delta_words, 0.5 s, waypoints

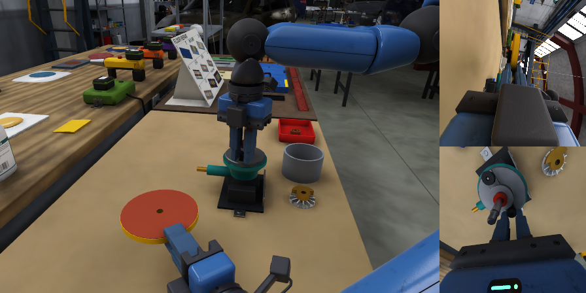R 51 295 558, 0 100 0, 87 0 -49, 18. L -60 321 342, -51 0 86, 0 -100 0, 10. Base. Camera 416, 1 44 90, 100 -1 0

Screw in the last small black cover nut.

R left 2 up 1 away 2 cw 15 open 15 L up 1 tipaway 0 close 10 B500500500
